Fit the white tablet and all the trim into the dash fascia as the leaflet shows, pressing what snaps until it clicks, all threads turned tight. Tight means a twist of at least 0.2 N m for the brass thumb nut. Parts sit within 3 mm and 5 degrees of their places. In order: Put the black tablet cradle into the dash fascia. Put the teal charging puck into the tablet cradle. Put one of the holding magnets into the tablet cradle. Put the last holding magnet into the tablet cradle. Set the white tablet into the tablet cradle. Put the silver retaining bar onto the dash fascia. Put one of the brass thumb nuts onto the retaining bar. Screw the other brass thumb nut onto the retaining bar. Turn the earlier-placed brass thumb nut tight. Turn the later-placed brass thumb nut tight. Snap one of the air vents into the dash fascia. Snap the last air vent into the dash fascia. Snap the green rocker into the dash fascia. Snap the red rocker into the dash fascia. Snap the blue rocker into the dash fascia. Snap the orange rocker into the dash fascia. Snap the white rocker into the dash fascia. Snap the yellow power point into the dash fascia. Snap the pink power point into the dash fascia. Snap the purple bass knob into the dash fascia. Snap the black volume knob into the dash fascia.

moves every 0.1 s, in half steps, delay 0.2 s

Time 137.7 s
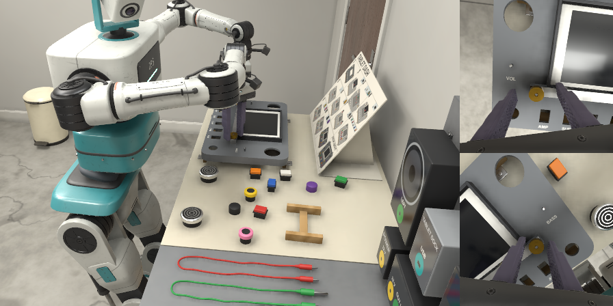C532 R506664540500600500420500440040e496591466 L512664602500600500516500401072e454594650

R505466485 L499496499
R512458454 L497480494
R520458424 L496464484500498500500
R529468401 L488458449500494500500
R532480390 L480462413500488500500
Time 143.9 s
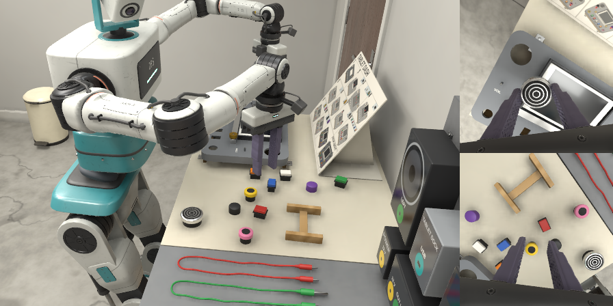C532 R525648470500600500420500440040e481587409 L538649601499600498556499417055e474583639

L517546522
L505530509
L501514501
L500504500
hold
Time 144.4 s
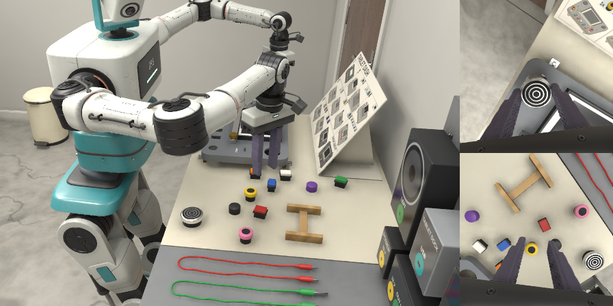C532 R525649470500600500420500440040e481587410 L544659610499600499556500417055e475586639

hold
L500512500
L500524500
L500524500
L500518500501500499500
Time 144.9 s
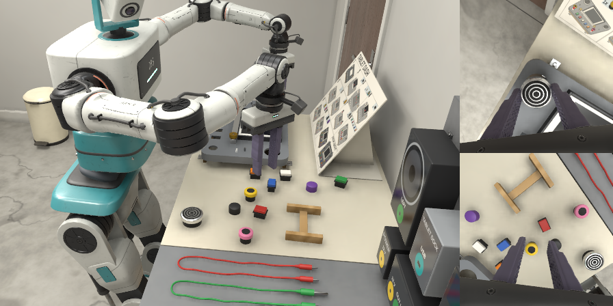C532 R525649470500600500420500440040e481587410 L544662610499600500556500417055e475587639

L500514500
L499512499
L499508499
hold
hold
